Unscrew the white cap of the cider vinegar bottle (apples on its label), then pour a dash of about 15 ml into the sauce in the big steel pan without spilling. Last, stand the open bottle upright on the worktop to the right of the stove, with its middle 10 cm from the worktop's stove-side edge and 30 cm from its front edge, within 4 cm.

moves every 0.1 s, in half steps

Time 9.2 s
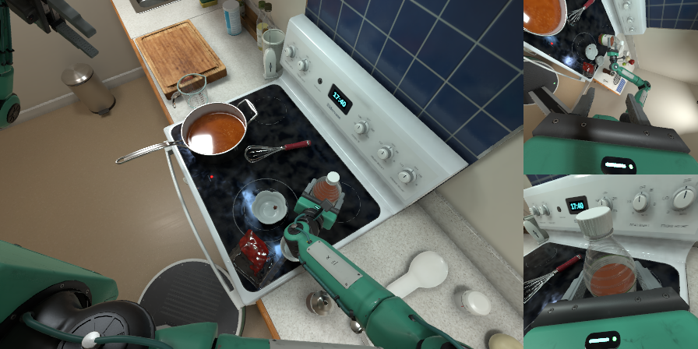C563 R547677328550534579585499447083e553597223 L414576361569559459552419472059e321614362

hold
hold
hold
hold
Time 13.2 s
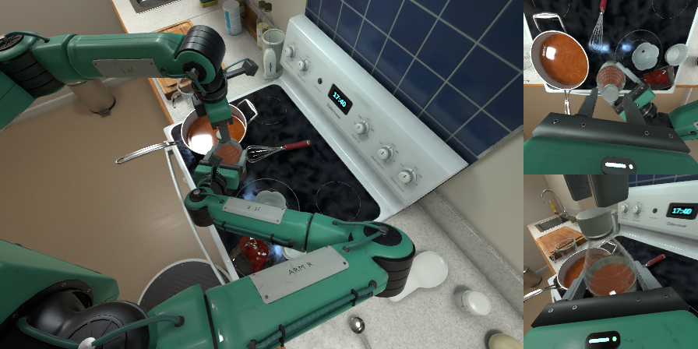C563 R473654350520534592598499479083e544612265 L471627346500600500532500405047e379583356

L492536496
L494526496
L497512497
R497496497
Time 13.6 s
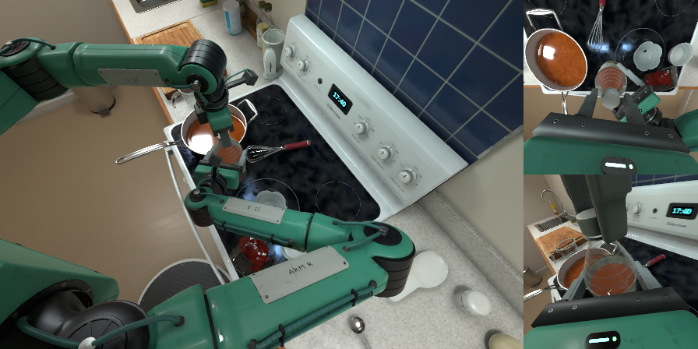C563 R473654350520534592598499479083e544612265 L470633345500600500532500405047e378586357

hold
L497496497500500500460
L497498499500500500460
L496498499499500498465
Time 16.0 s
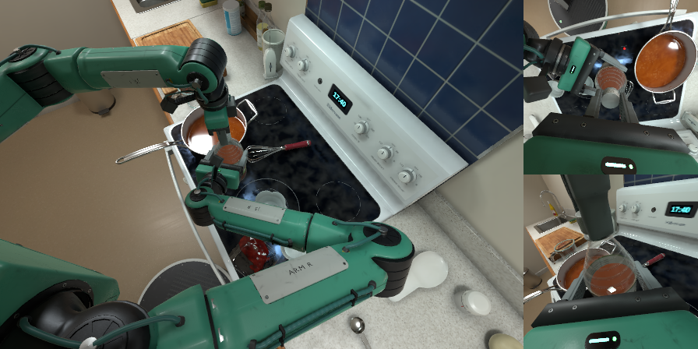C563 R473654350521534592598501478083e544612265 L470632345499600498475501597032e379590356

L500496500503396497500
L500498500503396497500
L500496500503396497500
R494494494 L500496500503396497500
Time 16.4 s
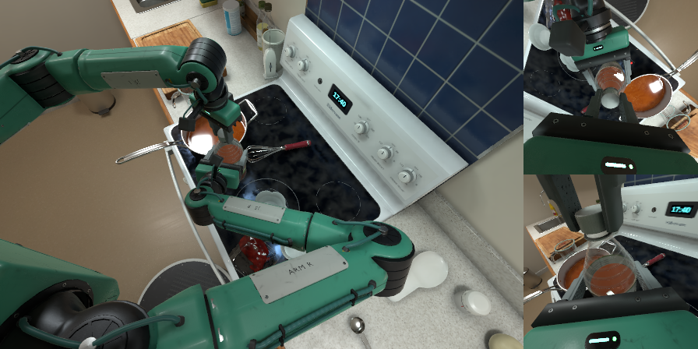C563 R473654350520535592598501478083e544612266 L470632345499600498415500552032e379591356

L499496503503396497500
L499498503503396497500e500494500
L499498503504396499500e500482500
L496498501502396499500
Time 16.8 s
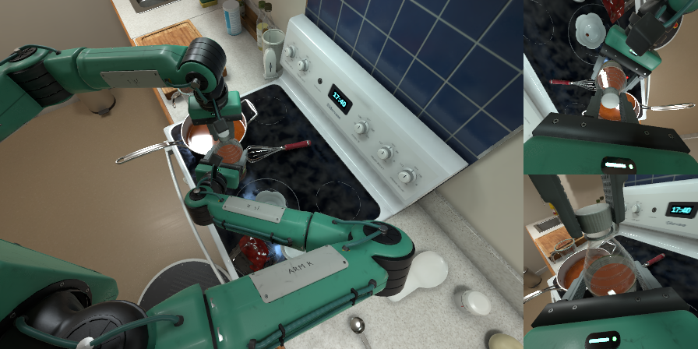C563 R473654350520535592598500478083e544612266 L470632345500600499402500479032e379590356

L496498501502396499500
L496498501502396499500
L498496501502398499500
L496496501501404497500
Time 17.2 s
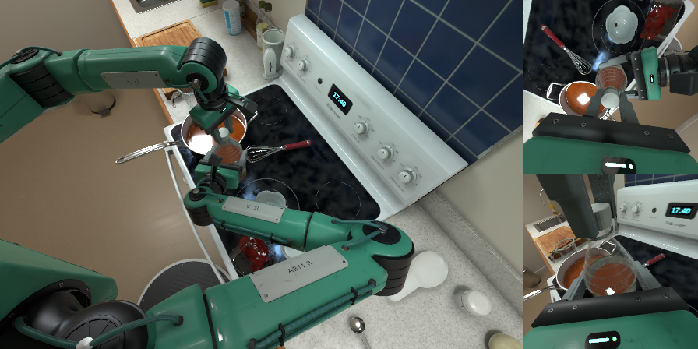C563 R473654350521535592598499478083e543612266 L470632345500600500443499418032e379591356

L496494499501438497500
L496492499
L496492499
L497494499500500500500
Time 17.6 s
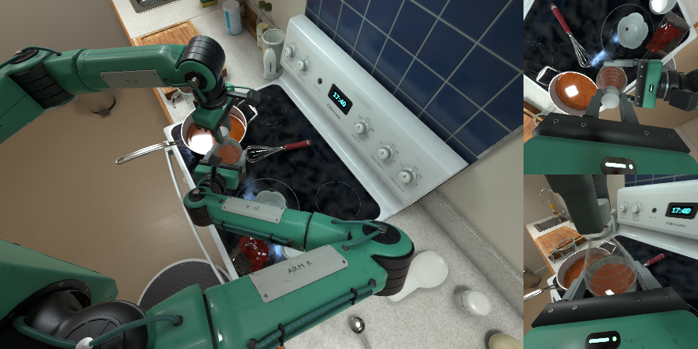C563 R473654350521534592598499478083e543612266 L470631345500600500459500409032e379591356

hold
hold
L495476498500506500500
L493452498502512499500
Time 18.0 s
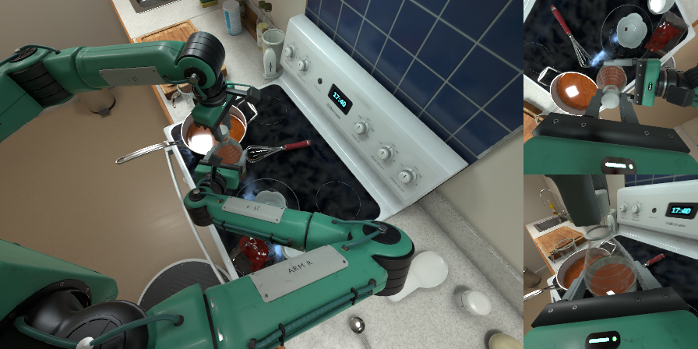C563 R473654350521534592598499478083e543612266 L470628346500600500457500410032e379590356

Re498500501 L482428509507520495500e484446510
R497494499 L467418520512526492500e459428521
R499492509499500492500 L452422532516526486500e440440528
R501488521498498482500 L443434537519524483500
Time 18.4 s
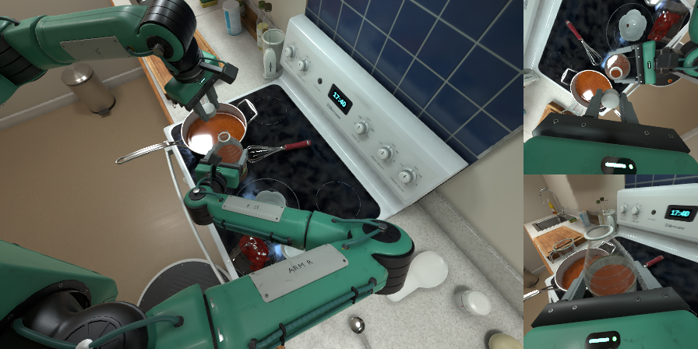C563 R474654351522534592598495479083e543611267 L463612351509599509442513419032e371578360

R501482534494498472500 L440440540521522482500
R506480540492500465500 L442442540521522482500
R509476543493500462500 L448442538520520484500
R508478542495500462500 L452446532518520485500
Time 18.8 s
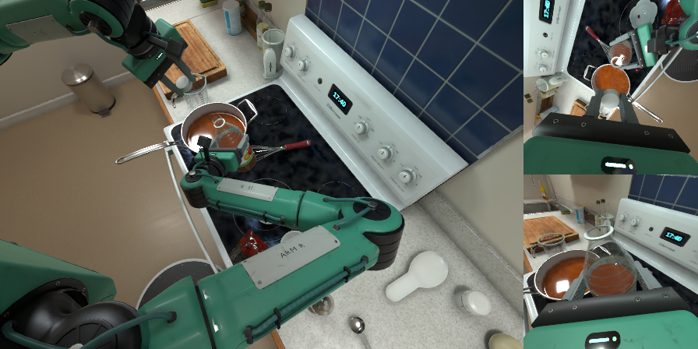C563 R475650360530532590593470480083e540608275 L452600359524595522434532433032e353573365

R506482542493500462500 L460458525515516488500
R507490544493500462500 L470468517511512490500
R507502544493500462500 L482482509
R507514544492500460500
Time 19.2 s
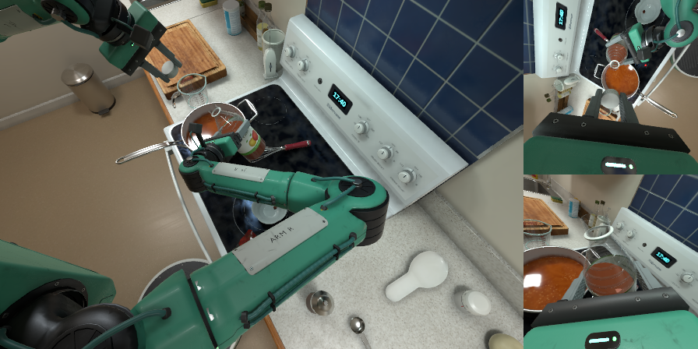C563 R477650370538528588581444482083e536605284 L447595363531592526431540440032e343571366

R507520544492500460500
R507522544492500460500
R505524543493500462500
R505524543491500463500e465500546
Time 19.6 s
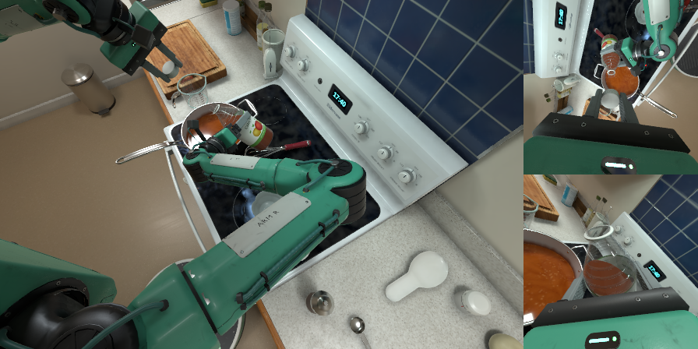C563 R479655379545522587565425485083e529606294 L447595363531592526431540440032e343571366

R505524543490500461500e463498547
R505520543492500460500e461498546
R504518541494500464500
R503516533493500468500
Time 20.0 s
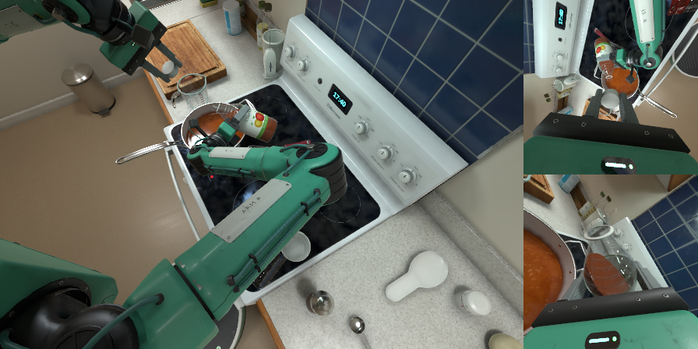C563 R481661390550513586540409491083e521605302 L447595363531592526431540440032e343572366

R502502518494500472500
R501486504496500476500
R501482496495500480500
R501484496496500482500
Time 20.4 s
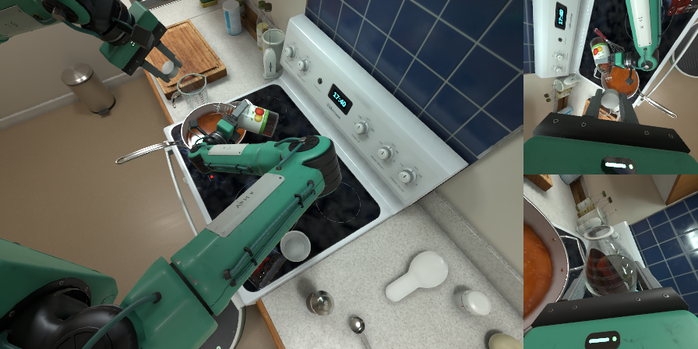C563 R482660392552508585525403494083e519604305 L447595363531592526431540440032e343572366

R499486496497500486500
R497488499499500490500
R497492499500500494500
hold
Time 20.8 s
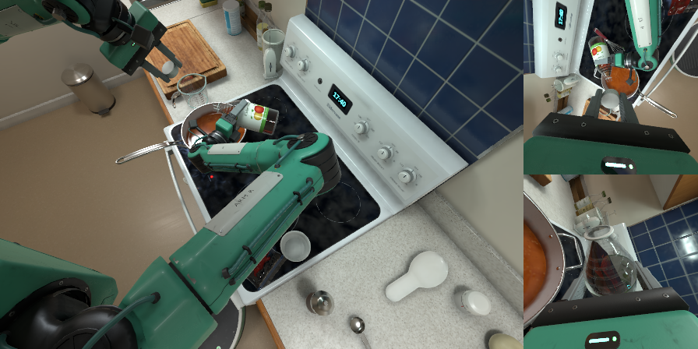C563 R482659392552507585520402495083e518603306 L447595363531592526431540440032e343572366

hold
hold
hold
R497494497
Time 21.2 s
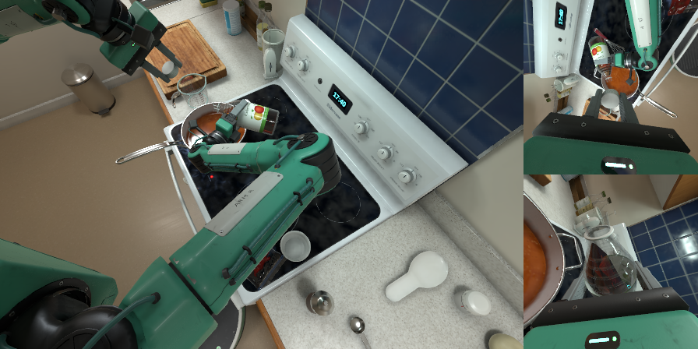C563 R482659392552506585520402495083e518603306 L447595363531592526431540440032e343572366

R496494495 L497496497
hold
hold
hold
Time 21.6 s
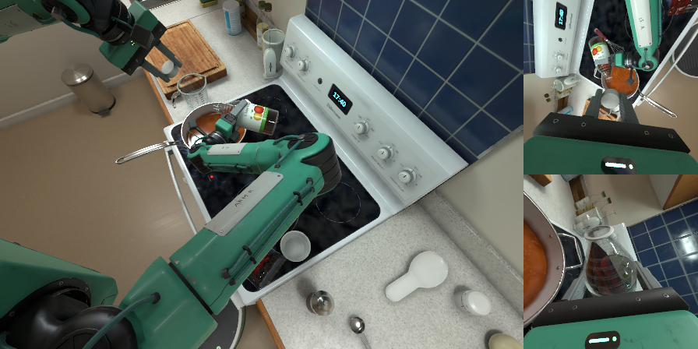C563 R482659391552506585520402495083e518603306 L447595363531592526431540440032e343572366

hold
hold
hold
hold
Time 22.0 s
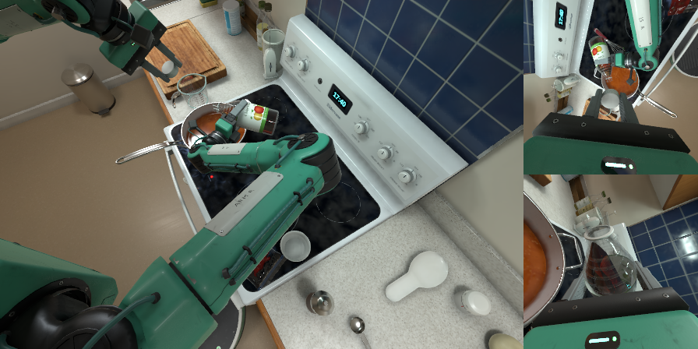C563 R482659392552506585520402495083e518603306 L447595363531592526431540440032e343572366

hold
hold
hold
hold
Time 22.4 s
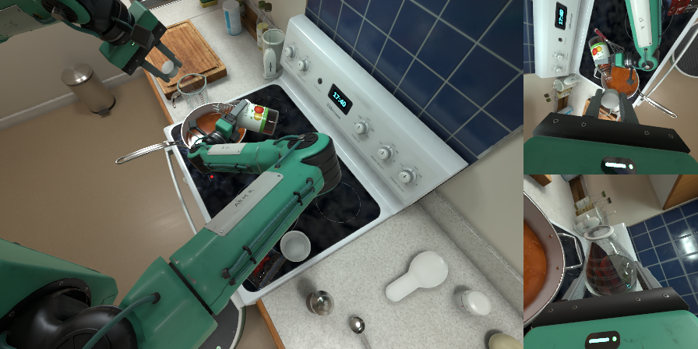C563 R482659391552506585520402495083e518603306 L447595363531592526431540440032e343572366

hold
R499490498499500492500
R499486498497500486500
R497482499498500484500
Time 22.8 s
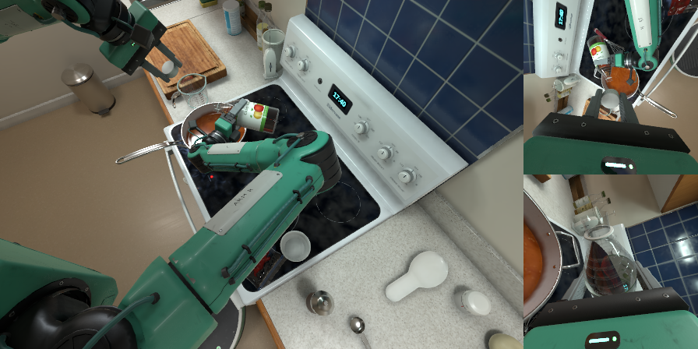C563 R482657392553505585514401497083e518602307 L447595363531592526431540440032e343572366

R497484497497500484500
R497490497499500490500
hold
hold
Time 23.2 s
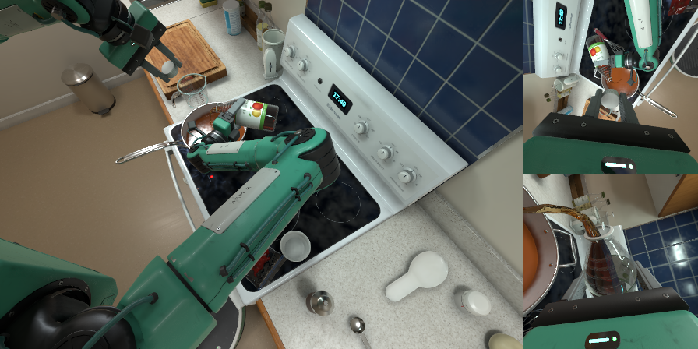C563 R482656392553503585509400497083e517601307 L447595363531592526431540440032e343572366

R499494498
hold
hold
R497500497501500504500
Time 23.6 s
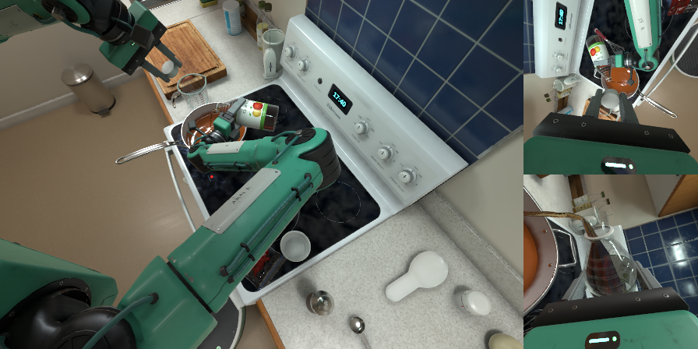C563 R482656392553503585510401497083e517601307 L447595363531592526431540440032e343572366

R497506497502500512500
R497514497505500520500
R497518497506500523500
R495512498508500529500
